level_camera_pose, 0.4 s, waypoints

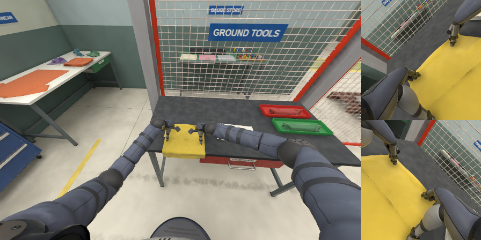R 125 646 500, -1 100 3, -15 -3 99, 96, tips 16 -13 122, 21 104 125, 4 106 126, -13 107 121, -28 105 102. L -70 646 523, 2 100 3, -28 3 -96, 96, tips 16 13 122, 21 -106 124, 4 -106 126, -13 -107 121, -28 -105 102. Base. Head 5 45. Camera 1510, 0 71 71, 100 0 0
R531661375499600503485497599096t500500500i500500500m500500500r500500500l500500500 L483661381502600503472503404096t500500500i500500500m500500500r500500500l500500500 B500500500 E500500

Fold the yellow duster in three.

R532661379499600504485496599096t499500500i500502500m500499500 L483661385502600503472503404096t500498501i500500499
